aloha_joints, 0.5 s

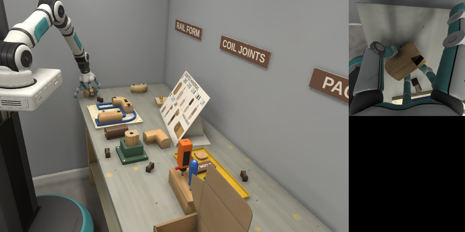R joints -81 60 82 -10 26 119, 178 653 817, 11 20 -97, 87 -50 -1, 56, tips 0 -37 146, 108 -35 133, 20 30 146, -20 29 146, -107 -34 134. Torso joints 743. Base. Camera 639 -1047 1520, 6 89 -45, 100 -3 7
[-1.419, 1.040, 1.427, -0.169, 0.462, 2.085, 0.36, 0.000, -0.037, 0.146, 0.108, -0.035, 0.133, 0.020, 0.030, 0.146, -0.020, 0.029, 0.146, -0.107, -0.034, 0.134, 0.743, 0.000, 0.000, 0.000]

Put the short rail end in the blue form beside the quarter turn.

[-1.385, 0.839, 1.623, -0.206, 0.431, 2.197, 0.26, 0.000, -0.020, 0.140, 0.097, -0.032, 0.141, 0.013, 0.017, 0.141, -0.014, 0.016, 0.141, -0.098, -0.032, 0.141, 0.744, 0.000, 0.000, 0.000]
